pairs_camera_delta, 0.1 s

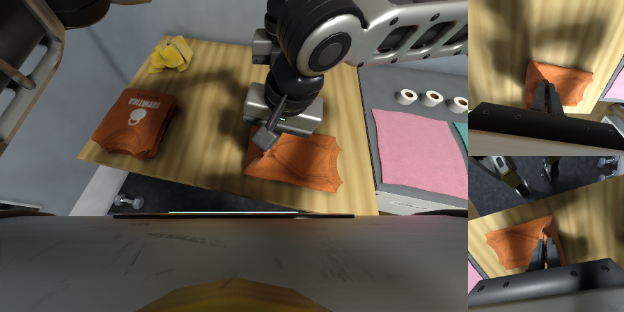R 69 -31 348, -5 43 90, -97 -25 7, 6. L 109 -176 418, 14 46 88, 96 16 -23, 7. Base. Head 0 64. Camera 1325, 0 -44 -90

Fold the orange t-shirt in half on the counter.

R: position x=-5 y=-1 z=+0 rotation rx=+0.0 ry=-0.9 rz=-0.8 grip=+1 | L: position x=-8 y=-2 z=+1 rotation rx=+0.0 ry=-0.4 rz=-0.9 grip=+1 | base forward=+0 left=+0 turn_left=-1.1
